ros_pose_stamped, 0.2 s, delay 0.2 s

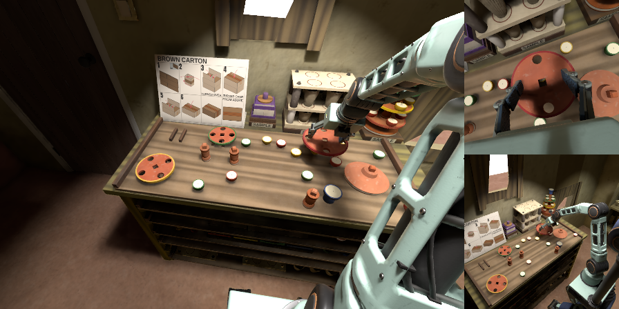R 611 -118 131, 50 -5 -86, -10 -100 0, 95. Base. Head 8 45. Camera 1 146 607, 70 10 -71, 14 -99 0
pose: {position: {x: 0.6108, y: -0.1178, z: 0.1305}, orientation: {x: 0.964, y: -0.048, z: 0.260, w: 0.011}}
gripper: {position: 0.0946}
base: {forward: 0.0000, left: 0.0000, turn_left: 0.000}
head: {pan: 0.136, tilt: 0.786}

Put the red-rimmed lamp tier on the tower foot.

pose: {position: {x: 0.6044, y: -0.1468, z: 0.1265}, orientation: {x: 0.964, y: -0.055, z: 0.260, w: 0.017}}
gripper: {position: 0.0830}
base: {forward: 0.0000, left: 0.0003, turn_left: 0.000}
head: {pan: 0.137, tilt: 0.788}
